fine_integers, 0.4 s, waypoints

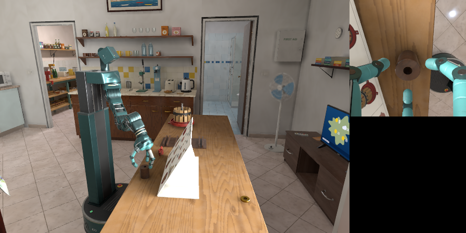R 568 -407 79, 0 0 -100, -94 33 0, 71, tips 0 -44 153, 38 22 152, -38 22 152. Base. Camera 1108 -1302 635, -36 89 -28, 93 38 0
56824,-40731,7941,18189,-25604,17,7147,0,-4443,15257,3795,2191,15222,-3798,2193,15231,0,0,0

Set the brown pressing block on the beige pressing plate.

56757,-40728,5736,18193,-25610,9,6054,0,-3816,14422,3282,1926,14394,-3285,1927,14402,21,0,5
